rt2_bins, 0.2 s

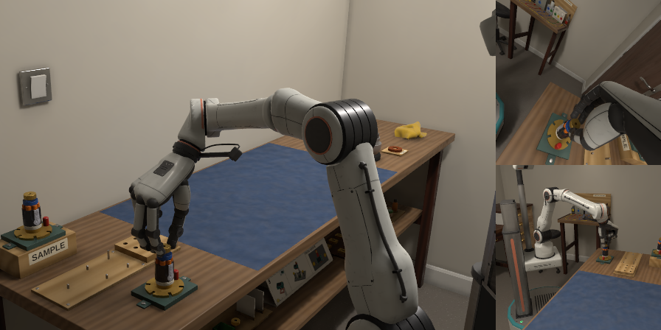R 449 -363 121, 1 2 -100, 74 67 2, 18, tips 21 46 177, 34 86 178, 9 85 178, -14 58 85, -30 58 77. Base. Camera 380 789 703, -9 -94 -33, -100 8 3

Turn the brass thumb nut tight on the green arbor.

0 128 128 128 127 129 64 249 128 128 128 128 128 128 128 128 128 128 128 126 128 129 126 128 128 128
